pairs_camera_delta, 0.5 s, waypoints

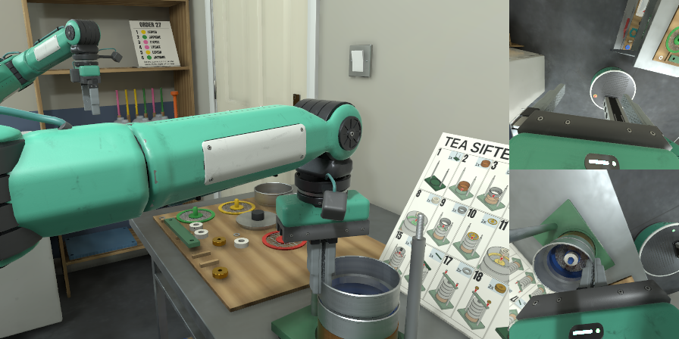R 89 152 576, 3 96 27, -99 7 -15, 3. L -472 -177 1241, 2 96 26, 51 22 -83, 110. Base. Camera 419, -2 -97 -26

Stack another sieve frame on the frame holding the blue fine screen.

R: position x=+0 y=+4 z=+1 rotation rx=+0.0 ry=+0.0 rz=+0.0 grip=+17 | L: position x=+0 y=+0 z=+0 rotation rx=+0.1 ry=+0.0 rz=-0.1 | base forward=+0 left=+0 turn_left=+0.0
